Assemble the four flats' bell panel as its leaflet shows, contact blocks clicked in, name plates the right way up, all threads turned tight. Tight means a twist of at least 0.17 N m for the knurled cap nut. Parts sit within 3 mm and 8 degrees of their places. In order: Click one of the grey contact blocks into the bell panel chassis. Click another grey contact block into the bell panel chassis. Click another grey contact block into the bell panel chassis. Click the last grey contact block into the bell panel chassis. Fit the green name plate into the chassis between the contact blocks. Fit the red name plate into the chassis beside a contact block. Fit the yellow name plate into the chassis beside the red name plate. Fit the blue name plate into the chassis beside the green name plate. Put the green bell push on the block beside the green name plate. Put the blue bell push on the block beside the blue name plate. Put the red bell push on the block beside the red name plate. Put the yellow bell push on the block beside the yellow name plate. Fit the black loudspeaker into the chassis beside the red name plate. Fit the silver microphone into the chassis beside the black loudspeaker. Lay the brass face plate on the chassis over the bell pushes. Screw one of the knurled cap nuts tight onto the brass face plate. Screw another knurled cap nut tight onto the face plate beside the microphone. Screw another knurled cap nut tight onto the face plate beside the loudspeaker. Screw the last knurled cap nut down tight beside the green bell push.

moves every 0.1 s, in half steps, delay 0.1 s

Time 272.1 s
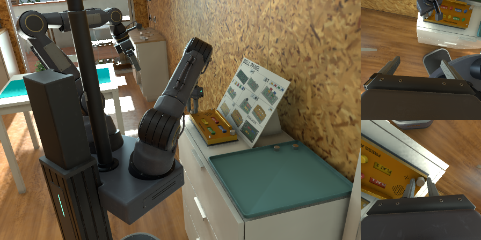C525 R506660612500600500416500554031e513570540 L446595598529595509532500405110e366537545

R498500498500422500500
hold
hold
hold
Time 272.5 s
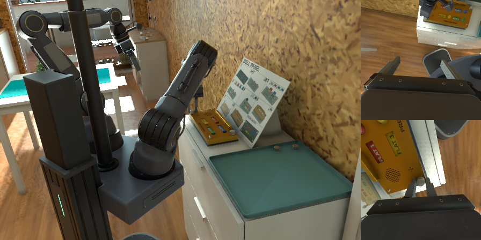C525 R506660612500600499400500501022e517573540 L446595598529595509532500405110e366537545

R498498498502500500500
R498498498502508500500
R498498498500550500500
R498500498500596500500
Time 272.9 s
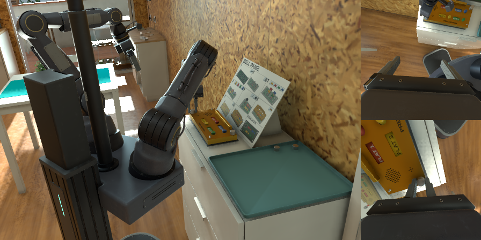C525 R506660612500600500400500506021e517573539 L446595598529595510532500405110e366537545

R498500498500622500500
R498500498500626500500
R498500498500628500500
R498500498500626500500
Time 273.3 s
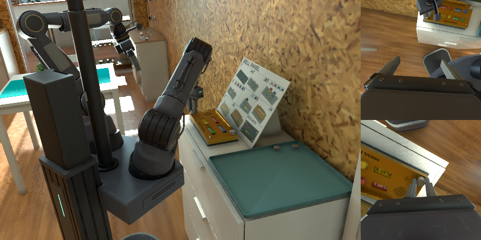C525 R506660612500600500437500578021e512570540 L446595598529595510532500405110e366537545

R496500498500628500500
R496500498500628500500e459486507
R496500500500626500500
R496500500500628498500
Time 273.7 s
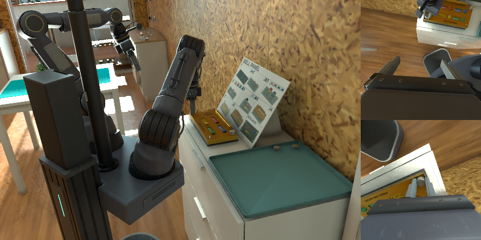C525 R506660611500600500521500598021e506567541 L446595598529595510532500405110e366537545

R496500500500628498500
R496500500500628500500
R498500500502626500500
R498500502502626500500
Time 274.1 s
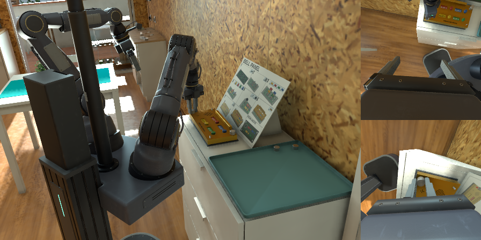C525 R506660611500600499589500545021e499565543 L446595598529595510532500405110e366537545

R498500502502628500500
R498500502502628498500
R498500502500628498500
R500500502500626498500
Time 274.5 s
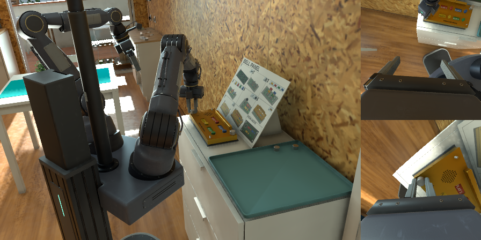C525 R506660611500600500591500458021e492564544 L446595598529595510532500405110e366537545

R500500500502628498500
R500500500502628498500
R500500500502626500500e457508511
R500500500500626500500
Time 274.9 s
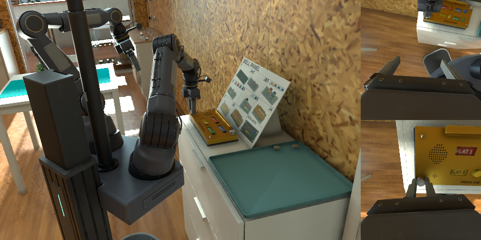C525 R506660611500600500525500403021e484565546 L446595598529595510532500405110e366537545

R500500500500628498500
R500500500500626498500
R500500498502626498500
R500500498502626500500
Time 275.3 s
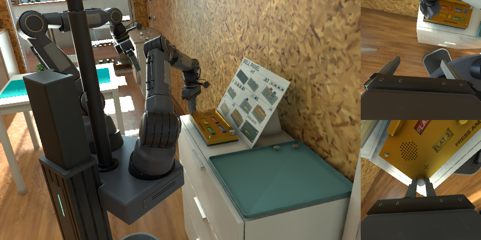C525 R506660612500600499440500420021e476567548 L446595598529595509532500405110e366537545

R500500498500628500500
R500500498500626500500
R500500498500626500500
R498500498500616498510
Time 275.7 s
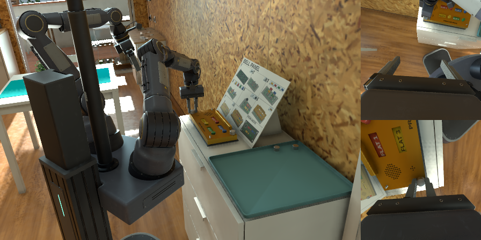C525 R506661612500600500400500497021e470570549 L446595598529595509532500405110e366537545

R498500498500576498509
R498498498500532500500e486510503
hold
hold
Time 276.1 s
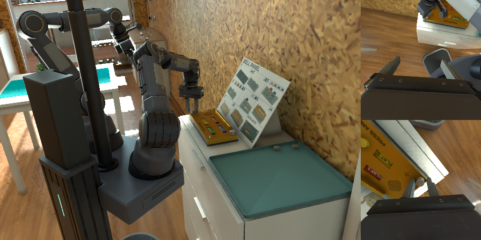C525 R506661612500600500409500542031e466573550 L446595598529595509532500405110e366537545

hold
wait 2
R500498498500450500500
R502498498500400500500
R502496496500376500500
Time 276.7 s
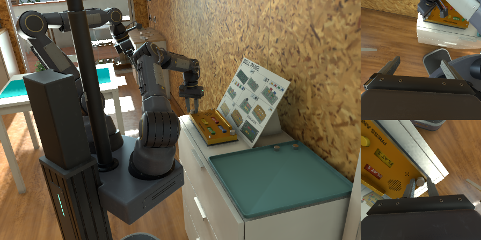C525 R506661612500600500405500531030e467573550 L446595598529595509532500405110e366537545

R500498496500376500500
R500498498500374500500
R500498498500372500500
R500498498500374502500
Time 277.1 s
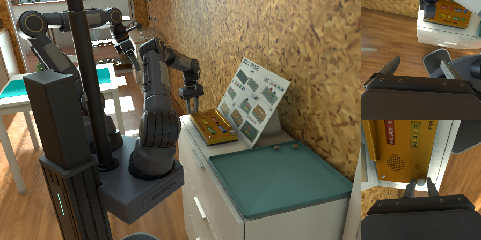C525 R506660612500600499416500446030e473569549 L446595598529595509532500405110e366537545

R500498496500374502500e531488492
R500500498500374500500
R498498498500374500500
R500498498500372500500
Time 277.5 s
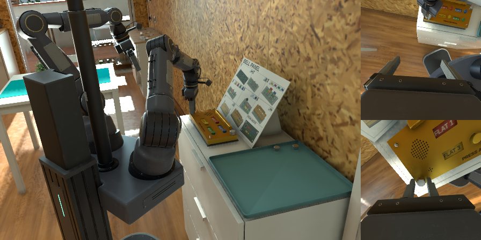C525 R506660612500600500489500401030e480566547 L446595598529595509532500405110e366537545

R500498498500374500500
R500498496500374500500
R500498496500376502500
R500498498500372502500
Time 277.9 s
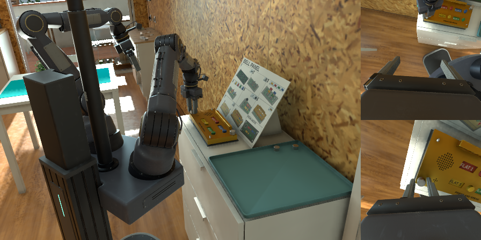C525 R506660612501600500571500429030e487564545 L446595598529595509532500405110e366537545

R500500498500374500500
R500500498500374500500
R500498498500376500500
R500498498500376500500
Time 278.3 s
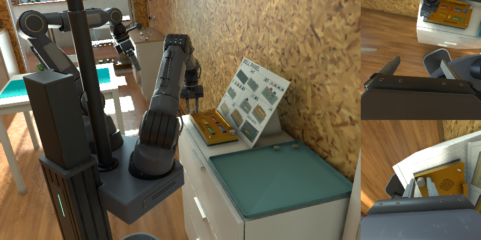C525 R506661612500600500599500512030e496564543 L446595598529595509532500405110e366537545

R500498498500376500500e527506494
R500498496500374500500
R500498498500376500500
R500498496500372500500
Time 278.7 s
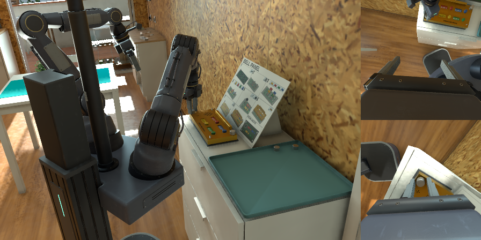C525 R506660612500600500554500584030e502566542 L446595598529595509532500405110e366537545

R500500498500372500500
R500500498500376500500
R500500498500374500500
R500498498500374500500
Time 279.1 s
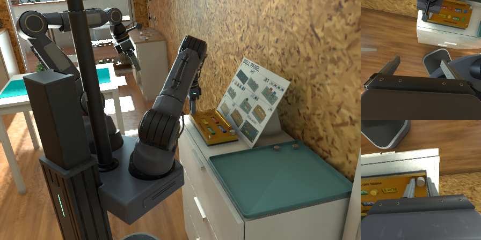C525 R506660612500600500468500595030e509568541 L446595598529595510532500405110e366537545

R498498498500376502500
R500498498500374502500
R500498498500382500470
R500500498500422500500
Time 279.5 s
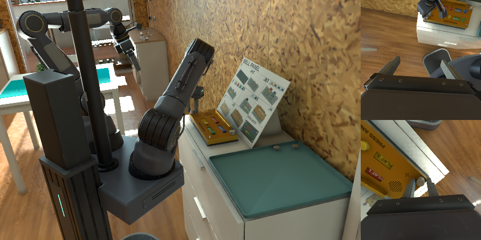C525 R506660612500600500406500535030e515572540 L446595598529595509532500405110e366537545

R498500496500468500500
hold
R500498498
hold
